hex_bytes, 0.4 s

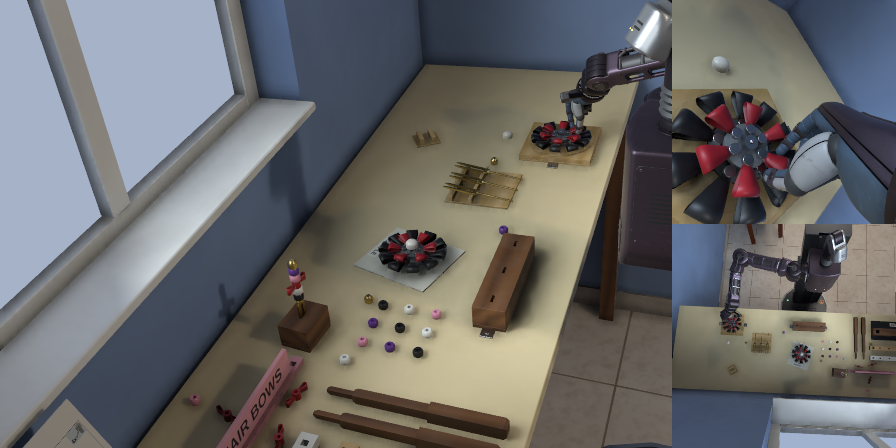R 433 976 1755, 0 100 0, -17 0 99, 10, tips 13 22 104, 13 53 106, 5 37 59, -8 34 53, -18 33 48. Base. Camera 1021, -7 55 83, 99 13 0

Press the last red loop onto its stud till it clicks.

800800800800800800B7A7FF7CD7FF80C8538008018028128017FF8127FE80080E800800800
